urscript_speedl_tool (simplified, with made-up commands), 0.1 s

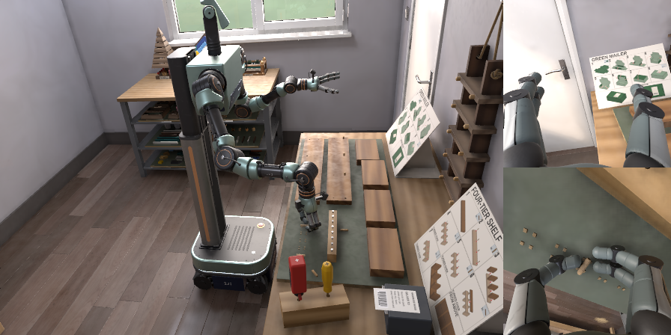R 119 970 1171, 0 100 0, 38 0 -92, 15, tips 0 -17 129, 12 15 130, -12 16 130. L 367 696 1954, 98 -1 -22, -21 24 -95, 126, tips 0 75 145, 12 -74 147, -12 -74 147. Base. Camera 1784, -5 51 86, 100 10 0

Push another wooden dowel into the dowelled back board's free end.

right: speedl(in_tool([0.001, -0.001, -0.018, 0.00, 0.00, 0.00]), a=5)
right: rq_move(224)
right: set_thumb([0.000, 0.000, 0.000])
right: set_index([0.000, 0.000, 0.000])
right: set_middle([0.000, 0.000, 0.000])
left: speedl(in_tool([0.000, 0.000, 0.000, 0.00, 0.00, 0.00]), a=5)
left: rq_move(0)
left: set_thumb([0.000, 0.000, 0.000])
left: set_index([0.000, 0.000, 0.000])
left: set_middle([0.000, 0.000, 0.000])
set_base([0.000, 0.000, 0.00])
